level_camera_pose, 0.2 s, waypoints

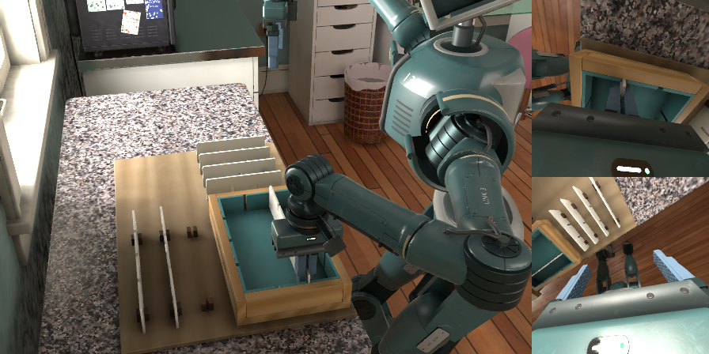R 23 495 1293, 0 100 0, 11 0 99, 110. L 68 718 798, 0 100 -1, -97 0 -22, 3. Base. Camera 773, 0 54 84, 100 0 0
R506624573500600500511500599110 L517679450500600499403500478003 B500500500

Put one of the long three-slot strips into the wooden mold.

L517679450500600499403500478014
